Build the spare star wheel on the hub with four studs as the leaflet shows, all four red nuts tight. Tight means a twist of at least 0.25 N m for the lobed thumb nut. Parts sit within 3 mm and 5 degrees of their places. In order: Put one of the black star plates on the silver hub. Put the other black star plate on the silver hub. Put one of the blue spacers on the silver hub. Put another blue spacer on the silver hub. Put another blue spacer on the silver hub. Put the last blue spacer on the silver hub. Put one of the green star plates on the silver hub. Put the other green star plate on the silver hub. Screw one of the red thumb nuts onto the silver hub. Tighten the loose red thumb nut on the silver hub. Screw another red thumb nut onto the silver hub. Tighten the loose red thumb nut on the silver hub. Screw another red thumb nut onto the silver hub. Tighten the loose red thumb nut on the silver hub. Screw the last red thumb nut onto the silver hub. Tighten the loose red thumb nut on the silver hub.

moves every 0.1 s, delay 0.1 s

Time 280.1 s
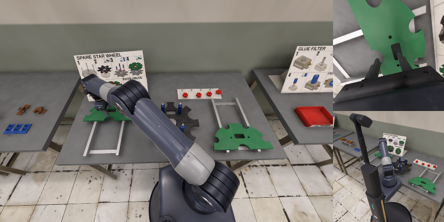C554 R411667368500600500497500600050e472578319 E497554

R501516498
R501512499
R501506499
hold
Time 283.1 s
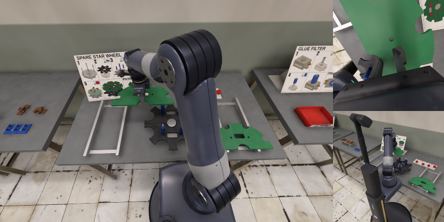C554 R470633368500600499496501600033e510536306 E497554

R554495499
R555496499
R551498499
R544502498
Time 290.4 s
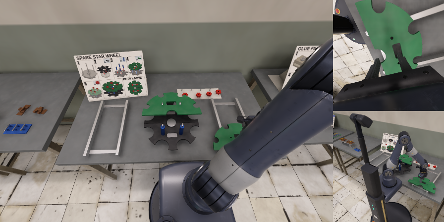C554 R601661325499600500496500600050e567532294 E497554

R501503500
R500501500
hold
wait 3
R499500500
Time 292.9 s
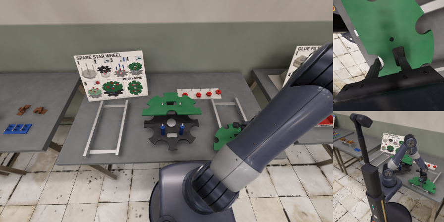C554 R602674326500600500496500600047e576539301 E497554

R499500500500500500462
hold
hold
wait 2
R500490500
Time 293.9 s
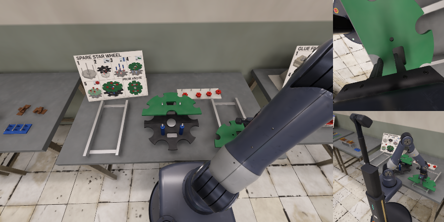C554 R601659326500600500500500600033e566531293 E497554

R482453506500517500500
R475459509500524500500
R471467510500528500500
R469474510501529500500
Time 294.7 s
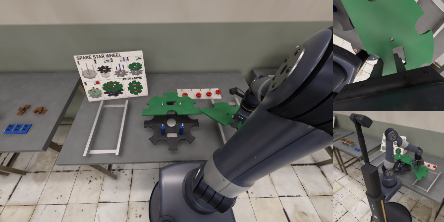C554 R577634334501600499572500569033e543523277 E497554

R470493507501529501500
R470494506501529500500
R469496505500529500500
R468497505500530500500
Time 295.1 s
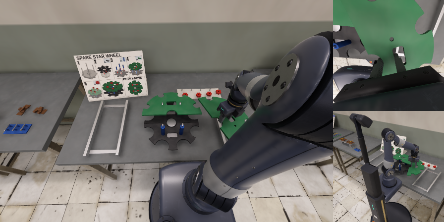C554 R563632336500600499595500530033e539522274 E497554

R469498504500530500500
R469498503501529500500
R468498502501530500500
R468498501500530501500
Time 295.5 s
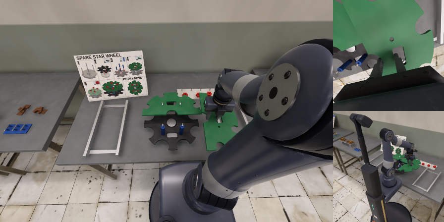C554 R549631337501600500599499485033e537522271 E497554

R469499500500529501500
R469499500500530500500
R469499499500529500500
R469499498500529500500
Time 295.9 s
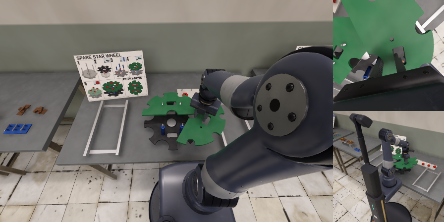C554 R537631337500600499585499447033e537522270 E497554

R469499497500529500500
R468499497500530501500
R469499497501530501500
R469500496500529500500
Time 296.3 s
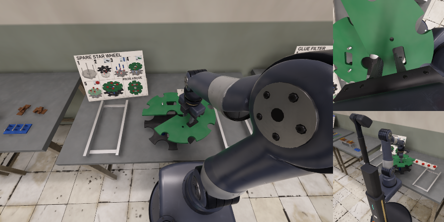C554 R523631336500600500553500415033e536522270 E497554

R469501495500529500500
R471504496500527500500
R475506496500523501500
R485506498500514501500
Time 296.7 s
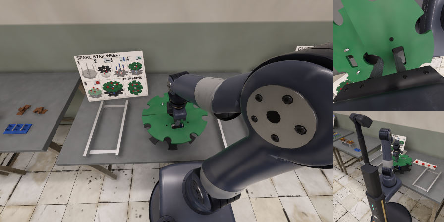C554 R509633334501600500513500401033e534522272 E497554

R495504499500506500500
R500502499
hold
hold
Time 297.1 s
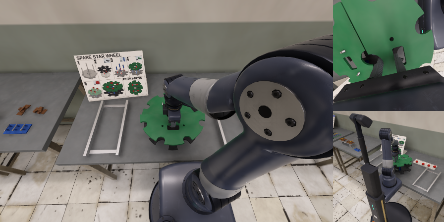C554 R506635333500600500504500400033e533522274 E497554

hold
hold
hold
hold
R501499500
hold
R501498500
R501498500
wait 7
R500502508
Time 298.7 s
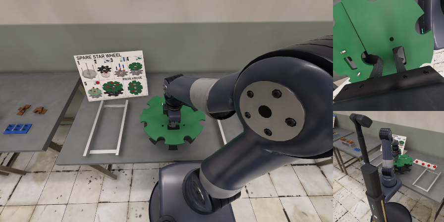C554 R507635333500600500504500400033e533522274 E497554

R500506515
R500508515
R500508510
R501508504
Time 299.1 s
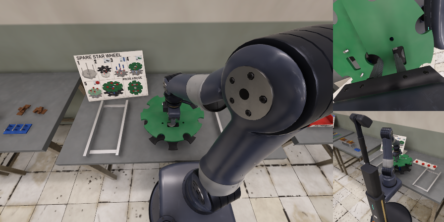C554 R506638339500600500504500400033e530523281 E497554

R501508501
R501508500
R501507499
R501507499
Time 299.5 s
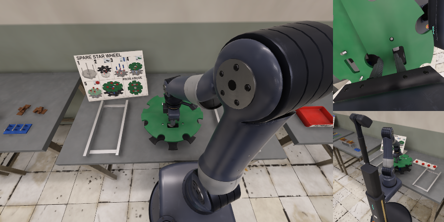C554 R506642339500600500504500400033e529524284 E497554

R501507499
R500504500
R501503500500501500500
R501502500500501499500
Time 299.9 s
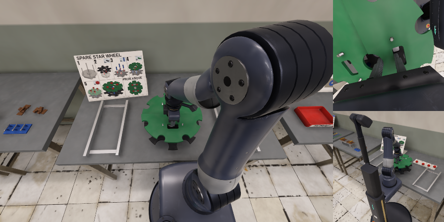C554 R506644340499600500504500400033e529525286 E497554

hold
hold
R501504500
R501506500
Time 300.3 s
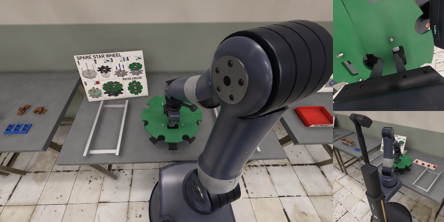C554 R506644340499600500504500400033e529525286 E497554

hold
hold
hold
hold
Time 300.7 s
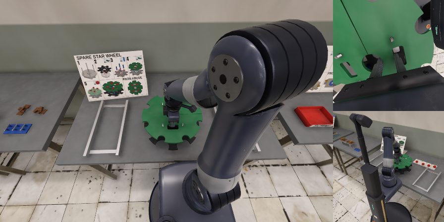C554 R506646340501600500504500400033e528525287 E497554

R500500499500500501513
hold
hold
R501500500
hold
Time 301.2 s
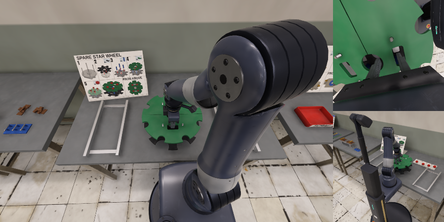C554 R506646339500600500504500400046e528525287 E497554

hold
R501490500
R502481503500497500500
R506477516500486500500
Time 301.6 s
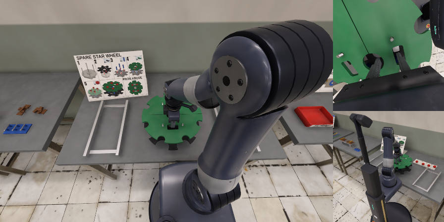C554 R507643340500600500504500400046e529525286 E497554

R511479532500475500504
R515486542500467500500
R517493546500463500500
R517498548500461500500
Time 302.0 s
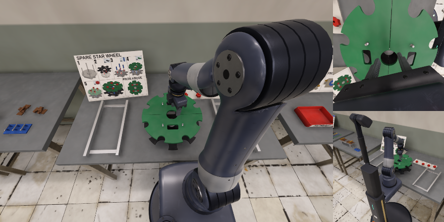C554 R511636354500600500543500410050e530525288 E497554

R517500548500460500500
R517501547500461500500
R518501548501461500500
R517503547501462500500
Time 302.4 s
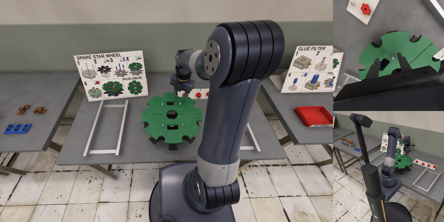C554 R518636375500600499586500449050e530531304 E497554

R517506547501461500500
R517511546500461500500
R517516545500463500500
R516523542501466500500
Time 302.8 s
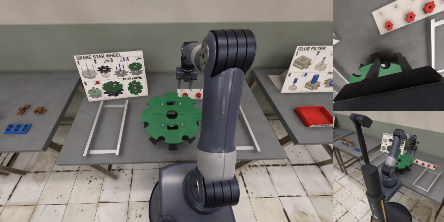C554 R525639396500600499600500506050e532540320 E497554

R514530537501469500500
R510537528501475500500
R507542520501482500500
R505539512501489500500
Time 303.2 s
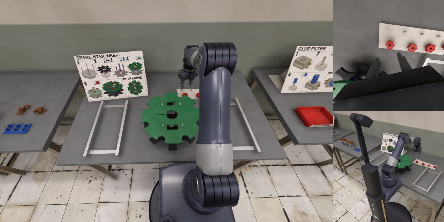C554 R531656412500600499587501549050e534558338 E497554

R502531505
R500519501501499500500
R500509499
hold
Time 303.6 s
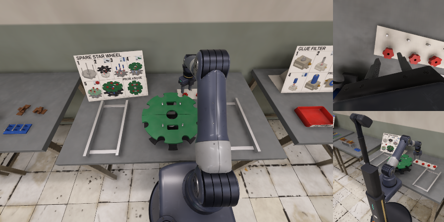C554 R531666414500600499585500553050e534564342 E497554

R500500499
hold
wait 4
R500499498
hold
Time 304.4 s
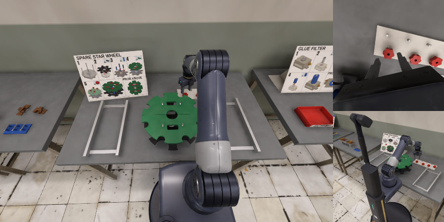C554 R531666414500600500585500553050e534564342 E497554

hold
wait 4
R501506499
R501514499
R501519499500499500500
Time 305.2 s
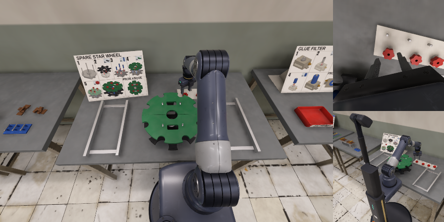C554 R531668414500600500585500553050e534564342 E497554

R500519500
R500516499
R500512499
R501506499
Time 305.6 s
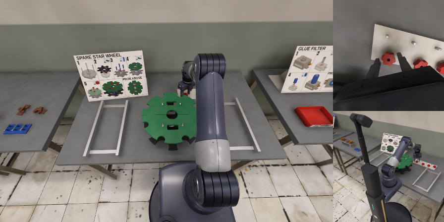C554 R531676414500600499585500553050e534568345 E497554

hold
hold
R500499499500500500460
R500499499500500500460
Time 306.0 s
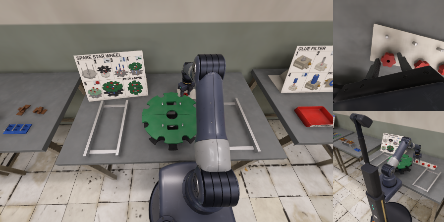C554 R531677414500600500585500553046e534569345 E497554

R500499499500500500460
R500499499500500500462
hold
hold
hold
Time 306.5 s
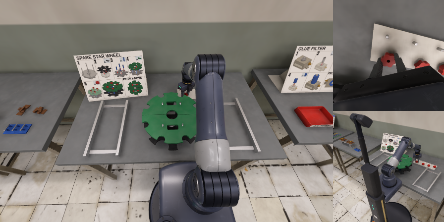C554 R531677414500600499585500553034e534569345 E497554

hold
R501489499
R501478499
R500465498501497500500
R499456495500493500500
R497449491500488500500
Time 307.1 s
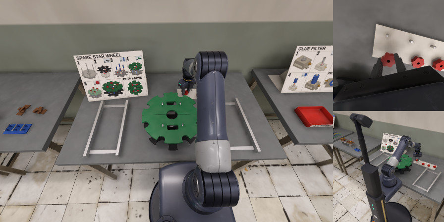C554 R531669413500600500584500555034e534564342 E497554

R496450486500481500500
R495454480499472500500
R494459475499466500500
R493469474500463500500
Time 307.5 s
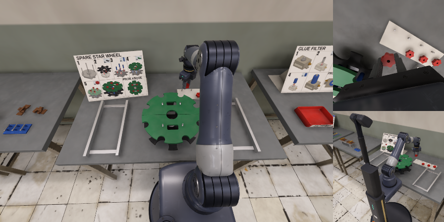C554 R529645406500600500559500581034e533548329 E497554

R492477473500461500500
R492485473499461500500
R493489473499461500500
R493491472500461500500
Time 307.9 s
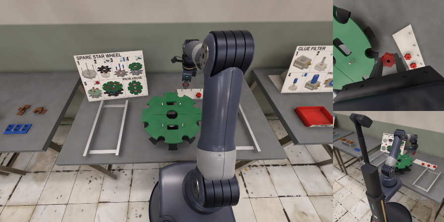C554 R526636395500600500504500600034e532539318 E497554

R493492472500461500500
R493493473500461500500
R493493473499460500500
R492493473499461500500
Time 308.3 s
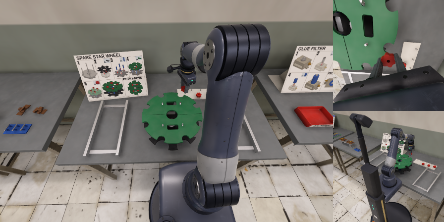C554 R523633383501600500446500584033e531533308 E497554

R492493473500461501500
R493493472500461501500
R493495473500462500500
R494499477500467500500
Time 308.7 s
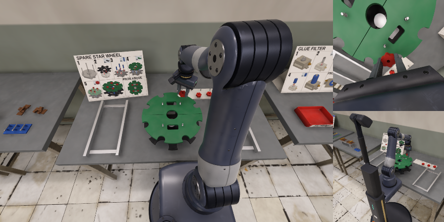C554 R519631371500600500408500539033e531528298 E497554

R496503483499475500500
R498505490499485500500
R499505496500494500500
hold
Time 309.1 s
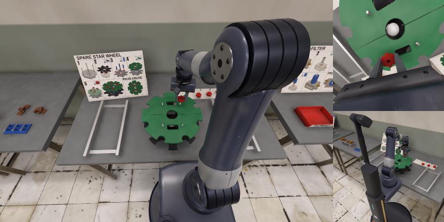C554 R517632365500600500400500508033e531527296 E497554

hold
hold
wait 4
R501505504
R501509509
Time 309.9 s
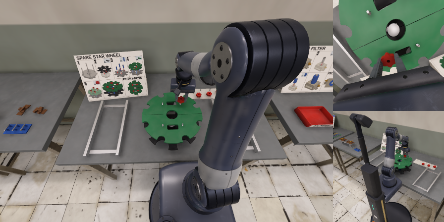C554 R517633365500600500400500508033e531528297 E497554

R501511508
R501509504
R501507501
R501506499
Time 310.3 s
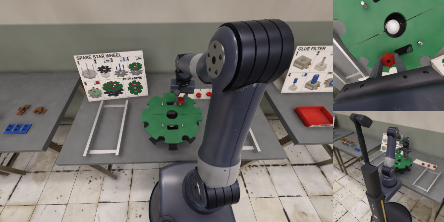C554 R518637368500600500400500508033e530529301 E497554

R501505499
R501504500
R500503499
R500501499
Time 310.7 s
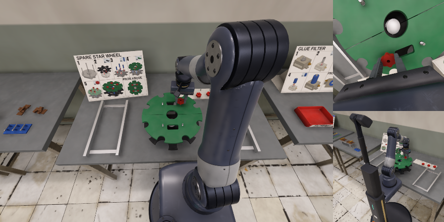C554 R518640368500600500400500508033e530530302 E497554

hold
hold
R501502499
R501504499500504500500
R501503499500523500500
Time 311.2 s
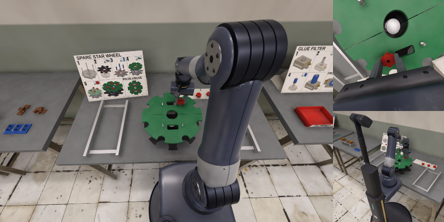C554 R518640368500600500400500508033e530530303 E497554

R501501499500543500500
R501501499500552500500
R500501499500555500500
R500501499500555500500
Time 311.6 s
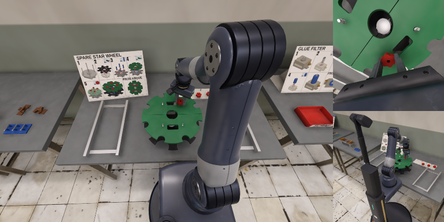C554 R518641368500600500418500558034e530530303 E497554

R501501499500553500500
R501501499500554500500
R501501499500554500500
R501501499500555500500
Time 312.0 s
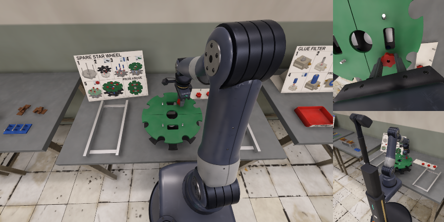C554 R518641368500600500497500600034e530530303 E497554

R501501499500555500500
R501501499500555500500
R501501499500555499500
R501501499500554499500
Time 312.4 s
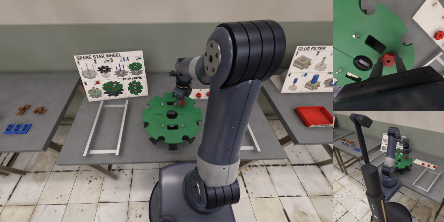C554 R518641368500600500564500577034e530530303 E497554

R501501499500554500500
R501501499500555500500
R501501499500555499500
R501501499500555499500
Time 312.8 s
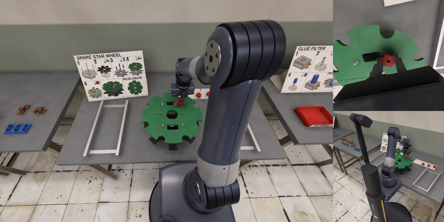C554 R518641368500600500600500495034e530530303 E497554

R501501499500554500500
R501501499500555500500
R501501499499554499500
R501501499499554500500
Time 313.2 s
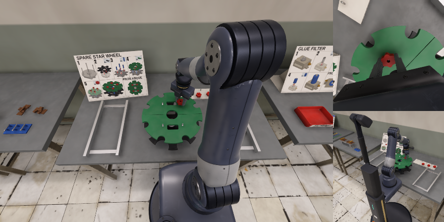C554 R518641368500600500564500423034e530530303 E497554

R501501499500554500500
R501501499500555500500
R501501499499554500500
R500501499499554500500
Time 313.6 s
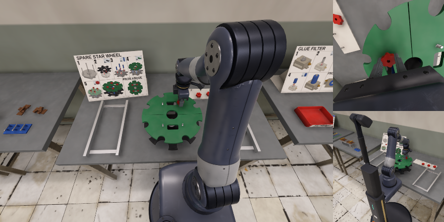C554 R518641368500600500498500400034e530530303 E497554

R500501499500554500500
R501501499500554500500
R501501499499551500500
R501501499499532500500
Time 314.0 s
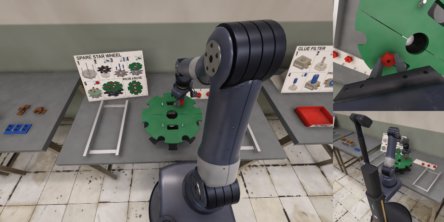C554 R518641368500600501426500433034e530530303 E497554

hold
R500501499500502500500
hold
hold
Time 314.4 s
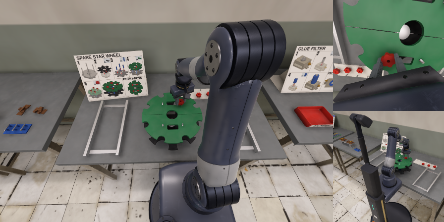C554 R518641368500600501410500457033e530530303 E497554

R501501499499500500510
hold
hold
hold
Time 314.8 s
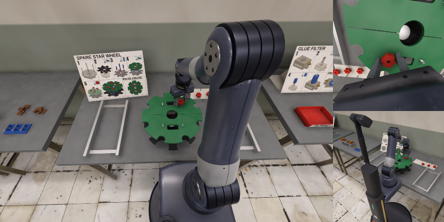C554 R518642368500600500410500457044e530530303 E497554

R500500499501496500500
R500500499500478501500
R500499500500458501500
R501499500500449500500
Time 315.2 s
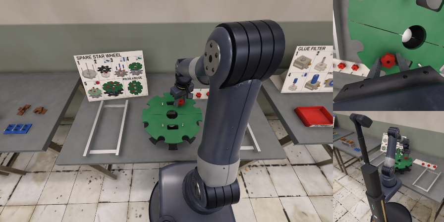C554 R518642368500600500422499437043e530530303 E497554

R501499499500448500500
R500500499500446500500
R500500500500447500500
R501500500500447500500
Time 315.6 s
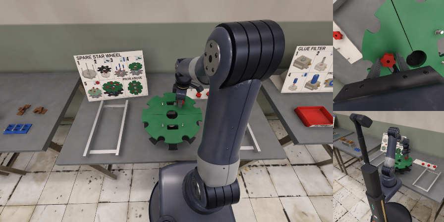C554 R518642368500600500501500400043e530530304 E497554

R501499499500447501500
R501499499500447501500
R501500499500447500500
R501500500500447500500
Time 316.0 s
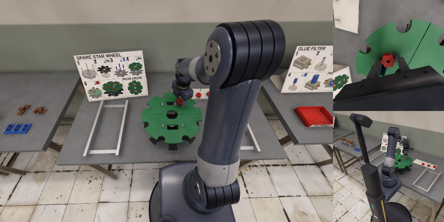C554 R518642368500600500566500425044e530530303 E497554

R500499499500448500500
R500499499500448500500
R500500499500447500500
R501500500500447500500
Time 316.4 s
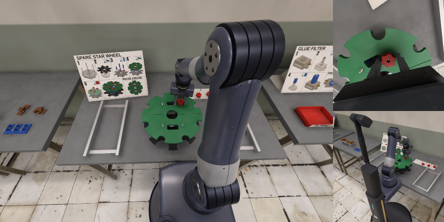C554 R518642368500600500600500505043e530530303 E497554

R501500500500447500500
R501499499500447500500
R500499499500448500500
R500500499500448500500
